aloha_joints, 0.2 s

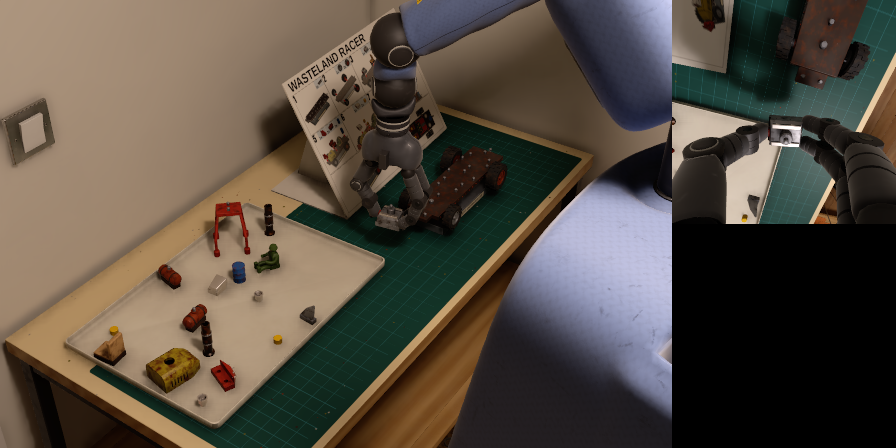R joints 112 38 -137 99 -55 12 -62, 789 -332 102, 0 0 -100, -88 -48 0, 39, tips 0 -30 176, 15 32 178, -15 31 178. Torso joints 790. Base. Camera -299 648 1151, 63 -50 -59, -62 -78 -1
[1.958, 0.668, -2.393, 1.725, -0.961, 0.209, -1.075, 0.26, 0.000, -0.030, 0.176, 0.015, 0.032, 0.178, -0.015, 0.031, 0.178, 0.790, 0.000, 0.000, 0.000]

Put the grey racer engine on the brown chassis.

[1.994, 0.678, -2.454, 1.708, -0.930, 0.242, -1.450, 0.16, 0.000, -0.015, 0.172, 0.015, 0.021, 0.175, -0.015, 0.018, 0.175, 0.790, 0.000, 0.000, 0.000]
